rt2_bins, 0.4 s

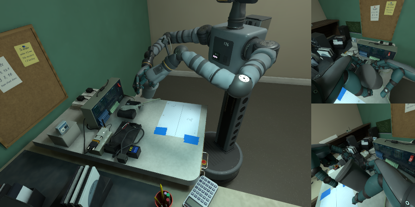R 499 -119 983, 0 84 -55, 100 0 0, 96, tips 14 -10 124, 21 105 125, 4 102 126, -13 103 122, -27 99 105. L 500 -71 1037, 0 -52 -86, -100 0 0, 77, tips 14 0 125, 24 -92 126, 6 -92 125, -10 -43 56, -22 -42 51. Camera 774 586 1455, -32 -72 -61, -88 46 -8

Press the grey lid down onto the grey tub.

0 128 98 148 128 128 128 0 128 128 128 128 128 128 128 128 128 128 129 128 128 129 126 130 199 131 132 128 128 89 128 128 128 128 128 128 128 128 128 128 128 128 128 128 128
